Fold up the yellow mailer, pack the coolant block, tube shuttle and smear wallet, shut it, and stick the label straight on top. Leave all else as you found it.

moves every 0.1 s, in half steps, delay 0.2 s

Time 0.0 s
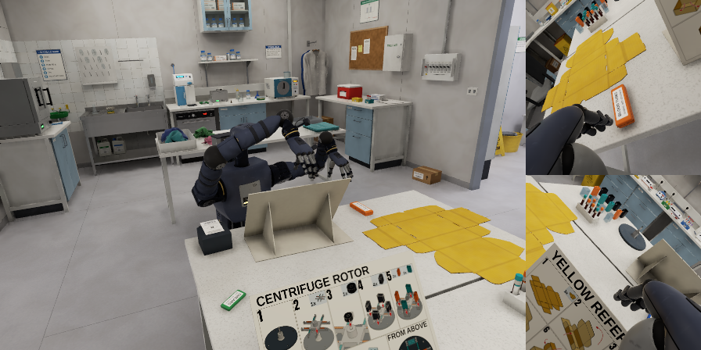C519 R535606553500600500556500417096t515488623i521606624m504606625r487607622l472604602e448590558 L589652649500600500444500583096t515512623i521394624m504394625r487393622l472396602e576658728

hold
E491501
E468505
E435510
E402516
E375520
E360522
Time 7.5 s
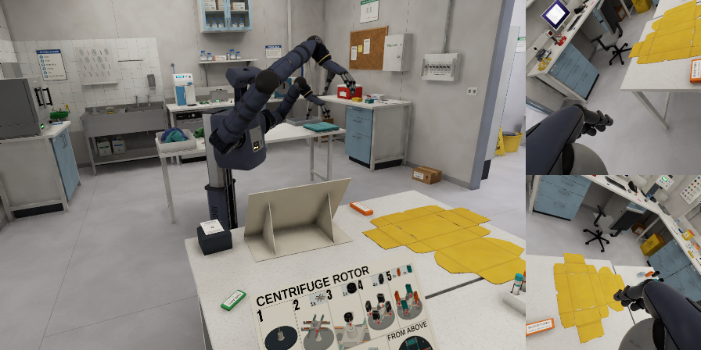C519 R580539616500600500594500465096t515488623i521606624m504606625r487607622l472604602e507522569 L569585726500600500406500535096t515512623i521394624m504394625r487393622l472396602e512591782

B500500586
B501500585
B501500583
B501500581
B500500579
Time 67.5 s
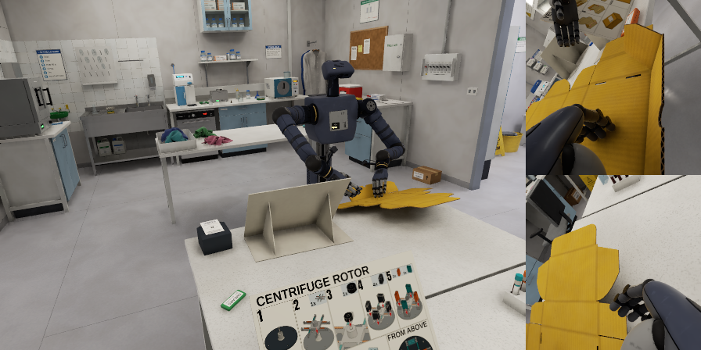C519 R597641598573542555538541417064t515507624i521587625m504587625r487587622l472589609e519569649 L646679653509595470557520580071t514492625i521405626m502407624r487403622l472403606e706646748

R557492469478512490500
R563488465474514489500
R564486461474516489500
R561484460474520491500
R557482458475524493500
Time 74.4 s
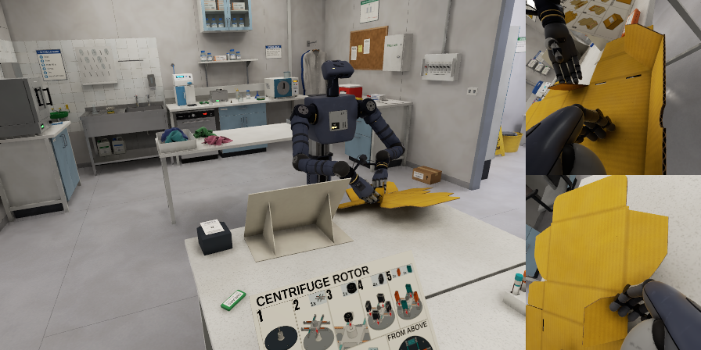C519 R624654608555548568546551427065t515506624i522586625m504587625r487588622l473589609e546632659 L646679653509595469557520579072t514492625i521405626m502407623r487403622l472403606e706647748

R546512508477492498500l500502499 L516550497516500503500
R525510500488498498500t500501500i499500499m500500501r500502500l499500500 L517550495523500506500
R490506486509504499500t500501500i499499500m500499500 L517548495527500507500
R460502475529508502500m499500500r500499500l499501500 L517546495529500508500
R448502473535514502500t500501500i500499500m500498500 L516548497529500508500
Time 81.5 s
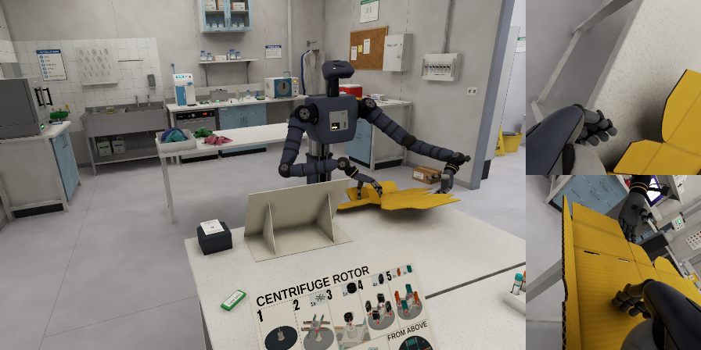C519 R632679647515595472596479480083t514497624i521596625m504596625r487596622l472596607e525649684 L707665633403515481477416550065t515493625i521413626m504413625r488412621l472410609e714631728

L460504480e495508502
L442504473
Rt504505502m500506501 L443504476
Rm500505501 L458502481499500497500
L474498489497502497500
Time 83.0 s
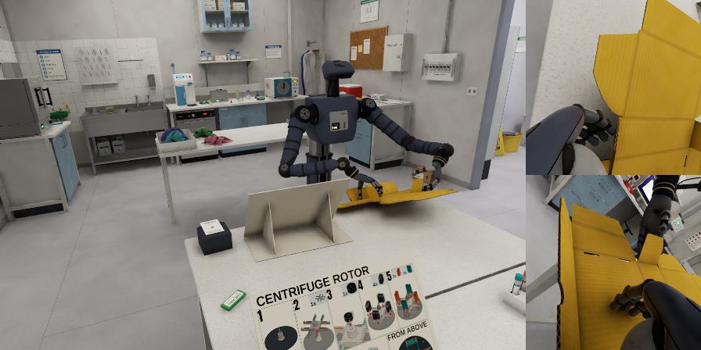C519 R632679647516595471596478480077t514501625i521590626m504596624r487596622l472596607e525650684 L685654631408539506479440577066t515493625i520412625m504413625r488412621l472410609e712631726

Rt501501500i500502500m500499501 L455502476483520483500t500502500i502500500m500499500r500499500l500499500
Rt501500500i500502500 L454504475483516483500
Rm501500501 L454508475483514483500t500502500i501496500m500498500r500498500l500498499
Rt501499501 L454510475481510483500i500497500m500497500
L466508482485504488500i499499500m500499500r500498500l500499500
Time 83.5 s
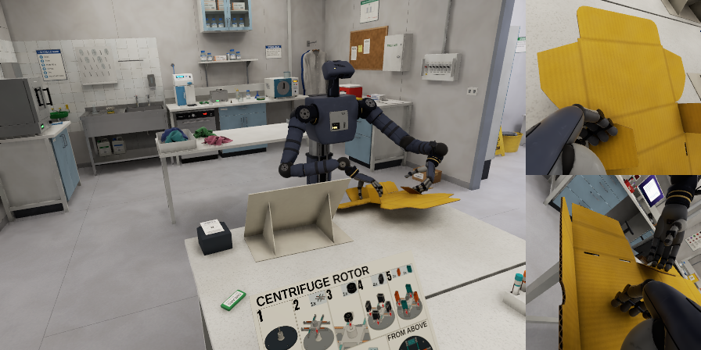C519 R632679647515595472596479480079t514501624i521595626m503596625r487596622l472596607e526650684 L674655626418555514486457589068t515495625i522412625m504412625r488412621l472410609e708631720

Rt501499500 L498504495500500500500
L529502508513496511500t500499500i499501500r499500500l500499500
R496524492t501500500i500499500 L550500515521490518500t500492500i500505500m500502500r500501500
Rt501500500 L557502520524484523500t501485499i500508500m500504499r500501500
Rt501499500 L553502518522480522500t501478498i500512500m500507499
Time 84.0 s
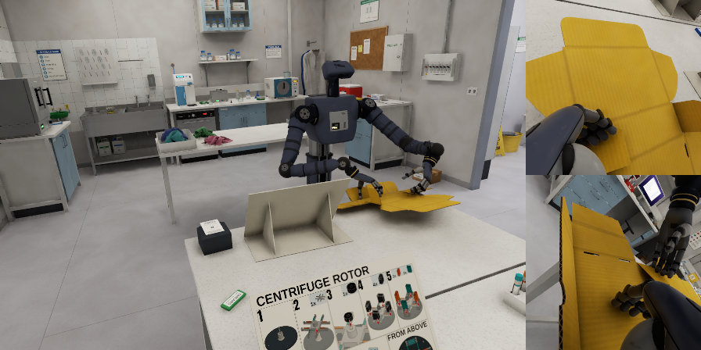C519 R632679647515595472596479480079t514501625i521595626m504596625r487596622l472596607e526650684 L675655627417554514485455588066t515493625i521413625m504412625r487412621l473410609e709631721

Ri500501500 L547504516521478518500t501485499i500508500
L544506513518478515500t500501500i500499500m500500501
Rt501499500 L538510511515480512500t499515501i500492500m500496501
L532512511513482511500t499523501i500486500m500491501r500496500l499495498
L526512509512482508500t499511500i500496500m500499500r500502500l499501500e513500524
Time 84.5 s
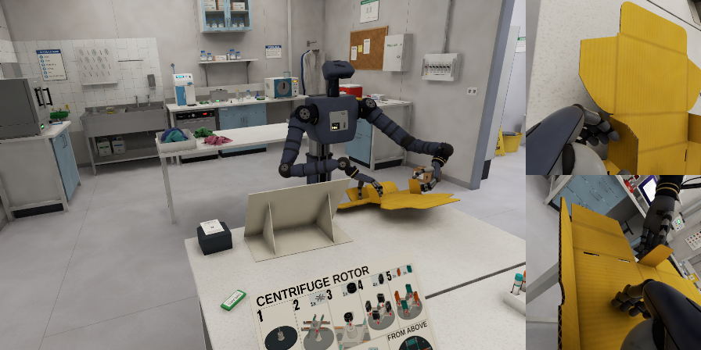C519 R632679647515595472596479480080t514500624i521595626m504595625r487596622l472596607e526650684 L687655632407538504478438575049t516481624i521419625m504416625r488412621l473411609e713632727

L521512507512484508500t500511500i500492500m500493500r500495500l499494498e512500521
L512510502512484508500r500495500
Rt501498500 L508510496511482510500t500509500i500491500m500492500r500491500l500492497
L504510489511482510500m500495500l500495498
L502514484511484510500t500506500i500495500m500494500r500495500l500495498
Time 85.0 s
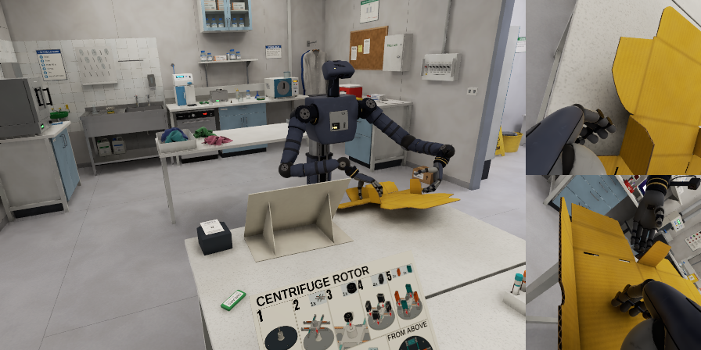C519 R632679647515595472596478480080t514500624i521595626m504595625r487596622l472596607e526650684 L691656634405530494473429565078t515499625i521407626m504407626r488406621l472406607e715632731

L498516480511484510500t500506500i500494500m500494500r500494500l499494497
L497518478513484511500
L496518475511484510500t500504499i500497499m500496499r500496500l500496498
L495516473510484508500l500498499
L488514473508488507500i500499500m500498500
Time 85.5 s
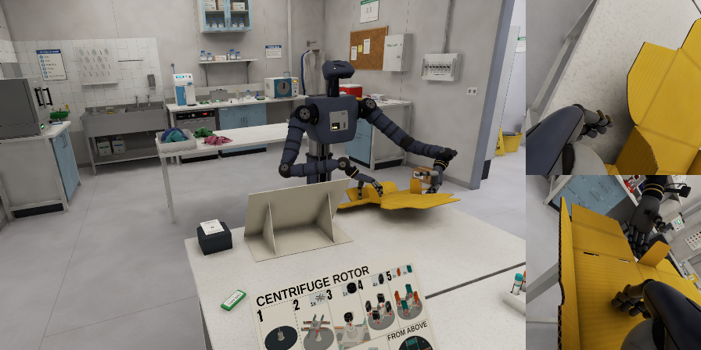C519 R632679647515595472596478480080t514500624i521595626m504595625r487596622l472596607e526650684 L691659629404522482472420553096t515508624i521397625m504398626r488397622l472398604e713634731

L474506472505490504500
L456504468504494501500
L440502464502496501500
L442502467502496501500
L466502482
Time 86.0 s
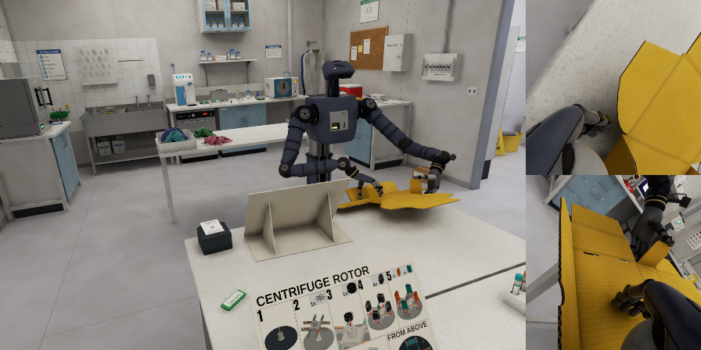C519 R632679647515595472596478480080t514500624i521595626m504595625r487596622l472596607e526650684 L684661622405519474471416546096t515511623i521396625m504395625r488396622l472397603e709635726

Lt501499500
Lt501497501i500501501r500505500l500504502
Lt500493502i500504501m500502500
hold
Li500503501m500504500r500503500l500502501
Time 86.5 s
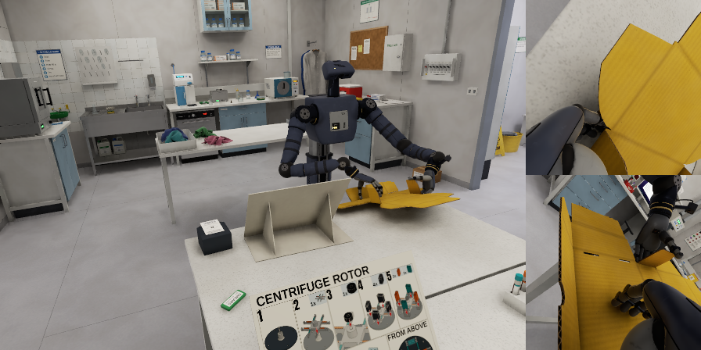C519 R632679647515595472596479480080t514500624i521595626m504595625r487596622l472596607e526650684 L678661619406519473470416546096t515510624i521397625m504396625r488399622l472399604e706636724

Lt500497501r500504500l500502501
Lt500498500i500501500m500501500l500502501
Lt500499500
hold
R495524490509500503500 Lt499499501
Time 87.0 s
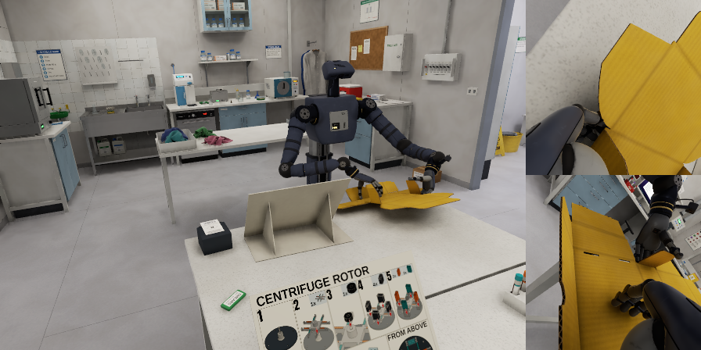C519 R632679647515595472596479480080t514500624i521595626m504595625r487596622l472596607e526650684 L678661619406519473470416545094t516509624i520400626m504399625r488404622l472403606e706636724

R495522490517500506500
R496522488523500508500 L501504496498502499500t500501500i501497500m500497500r500491500l500494497
R496520488526500509500 L501502498496502499500
R495518490528502512500 L498500506487504495500t500501500
R496518492528502512500 L495500515478508490500t500502499i501500500m500499500
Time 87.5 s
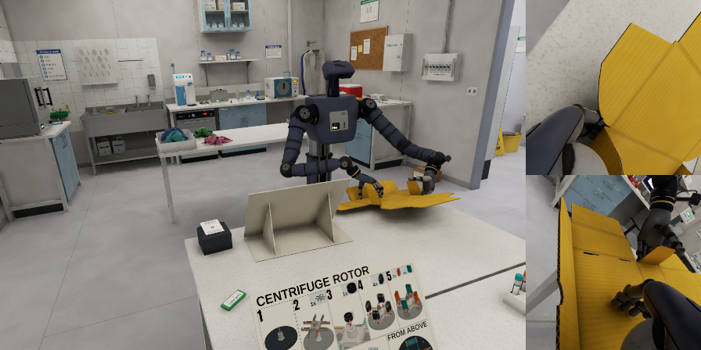C519 R632679646512598482596484478080t514500625i521595626m504596624r487596622l472596607e527648681 L678661619406519473470417546096t515508624i520397625m504397625r488399622l472400604e706636724

R496516492528500512500 L493502525471510486500
R496514494527500514500t500499500i500501500m499500502 L491506531467512484500
R496518494521502514500 L491512531467512484500i500506502
R495522496513502511500 L492516529467512486500i500508503
R495524496m498501502 L491516525467512486500i499510504
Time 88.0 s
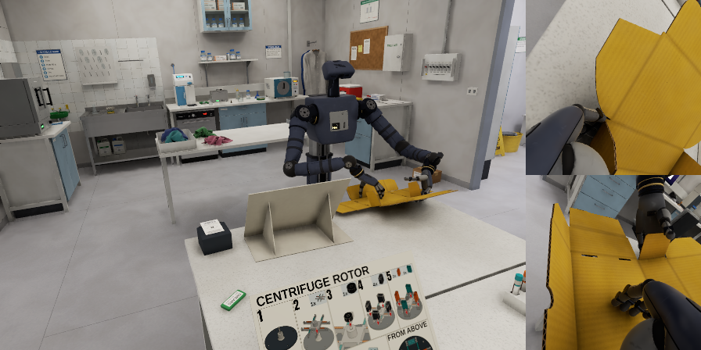C519 R632678646507600502597494476082t515498624i521596626m505595624r488596622l472596607e531645675 L677662625406524476466433566096t515510623i522390622m504396626r488395622l472397603e707641733

R494524498r500501500 L491516520467512486500i499511504
R494524498m498502503 L490516518467512486500i499513504
Rm498502503 L487518519467512486500i500511503
Rm497502503 L485516520466512488500
Rt501500500m497503502 L482516521466512488500
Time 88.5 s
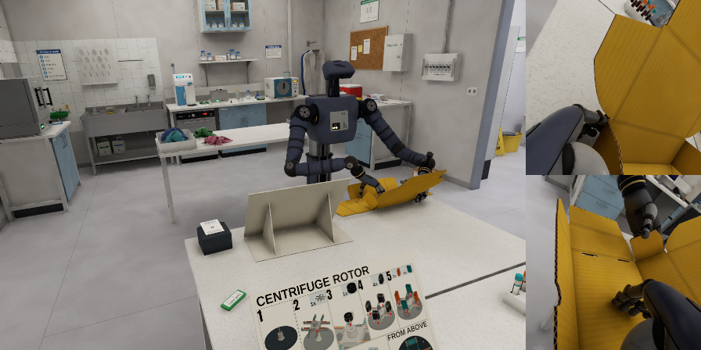C519 R633678645505600505597496476083t514497624i521596626m505595625r488597622l472596607e533645674 L676666631407529476466462586096t515510623i521395624m504396626r488395622l472397603e705646743

L483518519467510486500
Rm498504501 L485518514467508486500
L486518510467506486500
Rt502500500m498504500 L487518508467504484500
Rm498505500 L487516506465502484500i500507502
